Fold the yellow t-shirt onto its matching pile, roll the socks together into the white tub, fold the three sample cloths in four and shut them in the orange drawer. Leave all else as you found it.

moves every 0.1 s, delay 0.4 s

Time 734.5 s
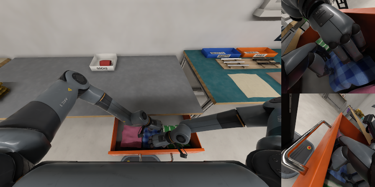C552 R533672276500600500400500499035t517521623i526572624m506572624r485573621e620564280 L531674298501600500400501500034t517478624i526427625m506428624r485427621e442566309 E500552

R501502501t500504500i500496500m500496500r500495500 Lt500495500i499506500m500505500r501506500
Rt500504500i500496500m500496500r500495500 Lt500494500i499506500m500505500r501506500
R500502500t500504500i500496500m500496501r500495500 Lt501494499i499507499m500505500r501506499
Rt500504500i500496500m500496501r500495500 Lt501493499i499507499m500505500r501506499
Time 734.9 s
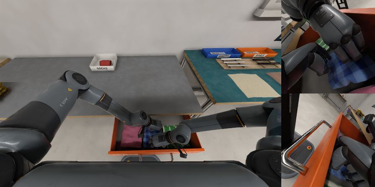C552 R533673276500600500400500499024t517526623i525567624m506567624r486567621e620564280 L531674298501600500400501500021t516472624i525434625m506435624r486436621e442566309 E500552

Rt500504500i500496500m500496500r500495500 Lt501494499i499506499m500505500r501506500
Rt500505500i500495500m500495500r500495500 Lt500495500i500505500m500504500
Rt500505500i500495500m500495500r500495500 Lt500495500i500505500m500504500r500505500
Rt500505500i500495500m500496500r500494500 L498503501t500494500i499506500m500505500r500505500
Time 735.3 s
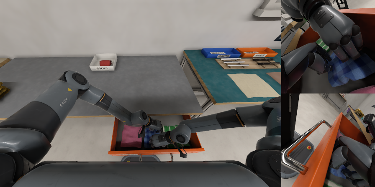C552 R533673276500600500400500499015t517530624i525562625m506561624r486561621e620564281 L531674298501600500400501500009t516467624i525441625m506441624r487443621e442566309 E500552

Rt501506500i500495500m500495500r501494500 Lt501498499i500502499m500505500
Rt501506500i499495500m500495500r501494500 Lm500506500
Rt501502499i499494499m500495500r501494499 Lt501493498i500505498m500501499
Rt501502499i499494499m500494500 L499503501t501487497i499508498m500502498
